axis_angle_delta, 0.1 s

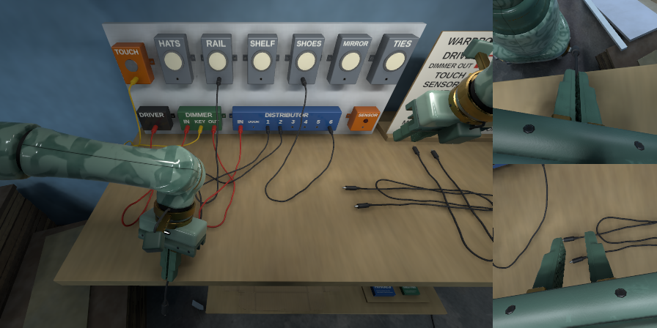R 502 -314 204, 52 1 -85, 0 -100 -1, 24. L 313 149 16, -46 17 -87, 31 95 2, 2. Base. Head 0 45. Camera 158 0 469, 71 0 -71, 0 -100 0

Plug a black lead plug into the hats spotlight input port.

right position: 0.0 0.0 0.0
left position: 0.1 -0.1 1.0; gripper: 0.0
base: 0.0 0.0 0.0
